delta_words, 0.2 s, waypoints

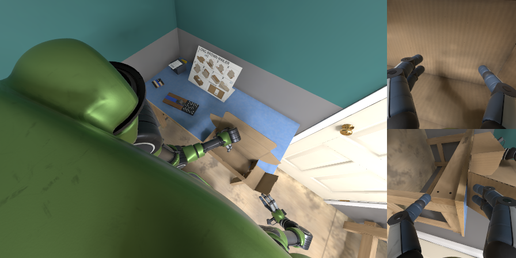R 452 949 -29, -45 28 85, -17 -96 23, 80, tips 0 -49 145, 12 48 147, -12 47 147. L 207 898 308, 18 98 -10, -73 20 66, 106, tips 0 62 145, 12 -61 146, -12 -60 147. Base. Camera 1779, 0 90 44, 100 0 0

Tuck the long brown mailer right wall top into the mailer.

R left 9 down 11 away 10 tipaway 3 cw 2 tipleft 4 open 1t500501500i500500500m500500500 L left 3 down 10 tipnear 2 tipright 2 open 7t500506500i500500500m500500500 B500500500
